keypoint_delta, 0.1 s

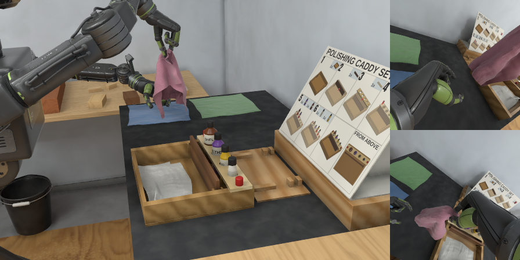R -96 261 1263, -3 100 7, 97 1 25, 0, tips 15 38 125, 17 52 126, 6 45 63, -10 43 56, -22 42 51. L -152 476 1395, 18 48 -86, -98 -1 -21, 28, tips 15 -17 124, 15 -77 125, 6 -44 74, -10 -40 66, -22 -39 60. Base. Camera 591, -2 39 92, 100 5 0

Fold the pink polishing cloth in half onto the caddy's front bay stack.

R500500500t501513496i502487495m500500500r499499500l500500500 L499514496497473487506473488t500500500i500500500m500500500r499500500l500500500 B500500500
